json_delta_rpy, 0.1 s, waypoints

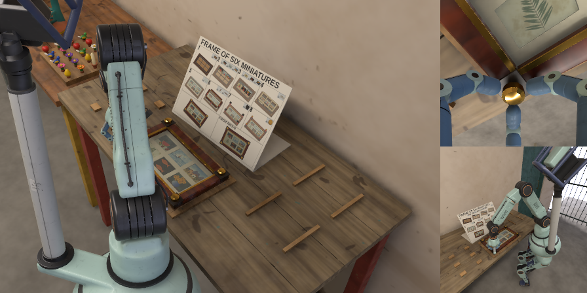R 361 255 44, 0 1 -100, -99 17 0, 32, tips 0 -24 132, 21 12 132, -21 12 132. Base. Camera -608 -363 1075, 70 20 -69, 29 -96 1

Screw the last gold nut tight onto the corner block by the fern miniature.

{"arm": {"position": {"x": 0.1, "y": 0.0, "z": -2.3}, "rotation": {"roll": 0.0, "pitch": -0.2, "yaw": 37.7}, "thumb": {"thumb_x": 0.0, "thumb_y": 0.0, "thumb_z": -0.3}, "index": {"index_x": -0.3, "index_y": -0.2, "index_z": -0.5}, "middle": {"middle_x": 0.9, "middle_y": -0.2, "middle_z": -0.2}}, "base": {"forward": 0.4, "left": 0.0, "turn_left": 0.0}}
